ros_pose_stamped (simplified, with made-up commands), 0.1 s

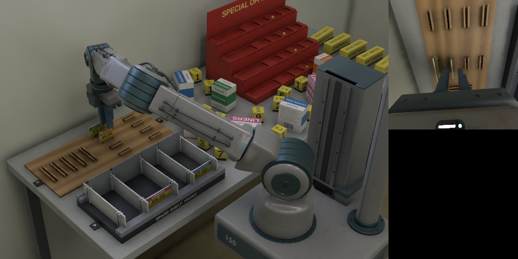R 111 -639 71, -1 1 -100, 1 100 1, 20. Base. Camera 965 612 1115, -57 -58 -58, -72 70 0
pose: {position: {x: 0.1114, y: -0.6386, z: 0.0711}, orientation: {x: -0.003, y: -1.000, z: -0.004, w: 0.004}}
gripper: {position: 0.0198}
base: {forward: 0.0000, left: 0.0000, turn_left: 0.000}

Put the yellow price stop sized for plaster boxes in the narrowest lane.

pose: {position: {x: 0.1109, y: -0.6415, z: 0.0654}, orientation: {x: -0.003, y: -1.000, z: 0.001, w: 0.004}}
base: {forward: 0.0000, left: 0.0000, turn_left: 0.001}
